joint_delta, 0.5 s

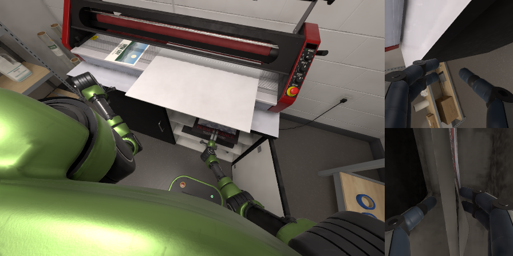R joints -41 3 61 -48 -39 74, 559 6 599, 99 -2 -11, 11 0 99, 34, tips 0 -27 146, 12 24 147, -12 24 146. L joints 56 24 99 1 -111 -4, 442 736 884, 49 62 -61, -38 -48 -79, 30, tips 0 24 145, 12 -23 147, -12 -23 147. Torso joints 506. Camera 93 24 1493, 44 16 -88, 34 -94 0

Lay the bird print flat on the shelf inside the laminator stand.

R513528447477525520502t500500500i500501500m500502500 L499500499499501501499t500500500i500500500m500500500
